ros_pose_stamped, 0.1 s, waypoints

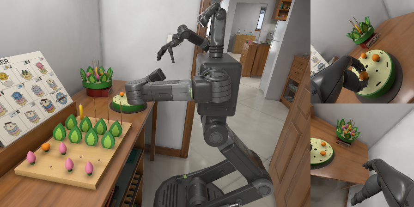R 283 -413 273, 0 0 -100, 93 -37 0, 96, tips 15 -12 123, 21 106 124, 4 106 125, -13 107 122, -28 104 102. L 436 -164 75, 23 -7 -97, -94 25 -24, 22, tips 15 -28 124, 23 -65 125, 6 -65 125, -10 -43 56, -22 -42 51. Base. Camera 186 954 536, 10 -91 -40, -99 -13 5
right_pose: {position: {x: 0.2830, y: -0.4131, z: 0.2728}, orientation: {x: 0.826, y: 0.563, z: 0.002, w: 0.001}}
right_gripper: {position: 0.0960}
right_thumb: {thumb_x: 0.0149, thumb_y: -0.0120, thumb_z: 0.1231}
right_index: {index_x: 0.0211, index_y: 0.1057, index_z: 0.1242}
right_middle: {middle_x: 0.0040, middle_y: 0.1063, middle_z: 0.1253}
right_ring: {ring_x: -0.0125, ring_y: 0.1067, ring_z: 0.1216}
right_little: {little_x: -0.0281, little_y: 0.1044, little_z: 0.1022}
left_pose: {position: {x: 0.4361, y: -0.1637, z: 0.0753}, orientation: {x: -0.604, y: 0.787, z: -0.100, w: 0.072}}
left_gripper: {position: 0.0223}
left_thumb: {thumb_x: 0.0148, thumb_y: -0.0276, thumb_z: 0.1242}
left_index: {index_x: 0.0235, index_y: -0.0648, index_z: 0.1252}
left_middle: {middle_x: 0.0057, middle_y: -0.0651, middle_z: 0.1252}
left_ring: {ring_x: -0.0099, ring_y: -0.0434, ring_z: 0.0557}
left_little: {little_x: -0.0216, little_y: -0.0415, little_z: 0.0506}
base: {forward: 0.0000, left: 0.0000, turn_left: 0.000}

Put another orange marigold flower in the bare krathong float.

right_pose: {position: {x: 0.2831, y: -0.4132, z: 0.2727}, orientation: {x: 0.822, y: 0.570, z: 0.000, w: 0.002}}
left_pose: {position: {x: 0.4357, y: -0.1632, z: 0.0692}, orientation: {x: -0.603, y: 0.788, z: -0.103, w: 0.070}}
left_gripper: {position: 0.0073}
left_thumb: {thumb_x: 0.0164, thumb_y: -0.0426, thumb_z: 0.1204}
left_index: {index_x: 0.0227, index_y: -0.0576, index_z: 0.1231}
left_middle: {middle_x: 0.0064, middle_y: -0.0581, middle_z: 0.1233}
left_ring: {ring_x: -0.0100, ring_y: -0.0437, ring_z: 0.0555}
left_little: {little_x: -0.0213, little_y: -0.0415, little_z: 0.0506}
base: {forward: 0.0000, left: -0.0008, turn_left: 0.001}
